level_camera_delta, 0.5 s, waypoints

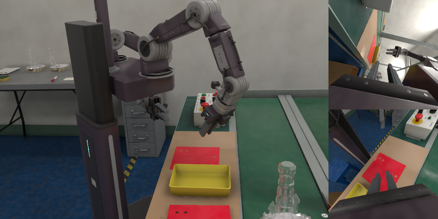R 122 528 1166, -33 82 47, 82 0 58, 20. L -30 572 1468, 43 0 -90, 0 -100 0, 29. Camera 661, -2 35 94, 100 6 0

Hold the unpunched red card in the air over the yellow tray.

R500559499500500500500 L500560500
